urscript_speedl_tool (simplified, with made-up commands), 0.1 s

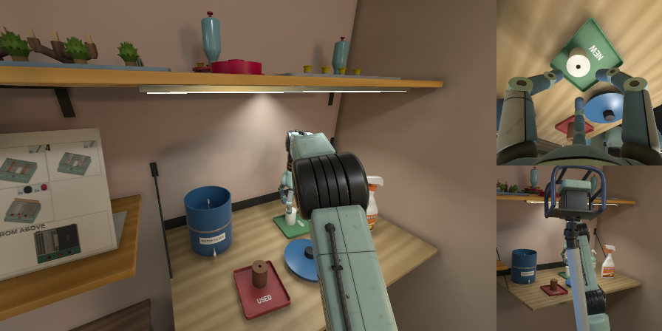R 167 414 620, 0 100 0, 60 0 -80, 57, tips 0 -36 146, 32 19 146, -32 19 147. Base. Head -50 22. Camera 510, 0 37 93, 100 0 0

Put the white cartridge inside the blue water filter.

speedl(in_tool([0.063, -0.032, -0.007, -0.01, -0.02, 0.09]), a=5)
rq_move(152)
set_thumb([0.000, 0.000, 0.000])
set_index([0.000, 0.000, 0.000])
set_middle([0.000, 0.000, 0.000])
set_base([0.000, 0.000, 0.00])
set_head([0.00, 0.00])
